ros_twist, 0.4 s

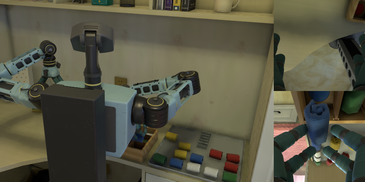R 297 -132 130, -6 -42 -91, 99 -14 0, 32, tips 19 -24 131, 19 24 130, -19 13 127, -19 -13 128. L 311 342 289, 0 0 -100, 0 -100 0, 112, tips 19 66 131, 19 -66 131, -19 -66 131, -19 66 131. Base. Camera -824 -389 808, 90 23 -37, 26 -97 3

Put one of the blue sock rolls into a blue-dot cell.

right_twist: {linear: {x: 0.000, y: 0.002, z: -0.032}, angular: {x: 0.00, y: 0.00, z: 0.00}}
right_gripper: {position: 0.017}
right_thumb: {thumb_x: 0.000, thumb_y: 0.000, thumb_z: 0.000}
right_index: {index_x: 0.000, index_y: 0.000, index_z: 0.000}
right_middle: {middle_x: 0.000, middle_y: 0.000, middle_z: 0.000}
right_ring: {ring_x: 0.000, ring_y: 0.000, ring_z: 0.000}
left_twist: {linear: {x: 0.000, y: 0.000, z: 0.000}, angular: {x: 0.00, y: 0.00, z: 0.00}}
left_gripper: {position: 0.112}
left_thumb: {thumb_x: 0.000, thumb_y: 0.000, thumb_z: 0.000}
left_index: {index_x: 0.000, index_y: 0.000, index_z: 0.000}
left_middle: {middle_x: 0.000, middle_y: 0.000, middle_z: 0.000}
left_ring: {ring_x: 0.000, ring_y: 0.000, ring_z: 0.000}
cmd_vel: {linear: {x: 0.000, y: 0.000}, angular: {z: 0.000}}
